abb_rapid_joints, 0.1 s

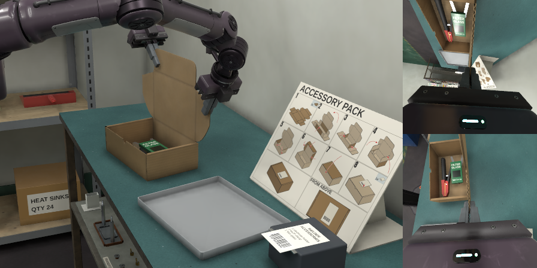R joints 105 31 -128 63 -42 50 -131, 636 -172 192, 0 53 -85, 100 0 0, 2. L joints 102 33 -110 64 -48 50 51, 635 99 269, 0 -71 -71, 100 0 -1, 2. Torso joints 782. Base. Camera -168 -1370 660, 51 78 -35, 84 -54 1
T_ROB_R: MoveAbsJ [105.4,30.7,-128.5,63.0,-41.7,49.7,-130.6], vmax, fine, tool0;
T_ROB_R: g_MoveTo 2.3;
T_ROB_L: MoveAbsJ [102.0,33.1,-109.7,64.4,-48.4,50.3,50.6], vmax, fine, tool0;
T_ROB_L: g_MoveTo 2.2;
Set_torso [782.1];
Set_base [0.0,0.0,0.0];

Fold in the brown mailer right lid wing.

T_ROB_R: MoveAbsJ [105.4,30.9,-128.4,63.3,-41.7,49.4,-130.6], vmax, fine, tool0;
T_ROB_R: g_MoveTo 0.0;
T_ROB_L: MoveAbsJ [101.7,36.4,-108.0,69.4,-46.6,45.3,50.0], vmax, fine, tool0;
T_ROB_L: g_MoveTo 0.1;
Set_base [0.0,0.2,0.0];
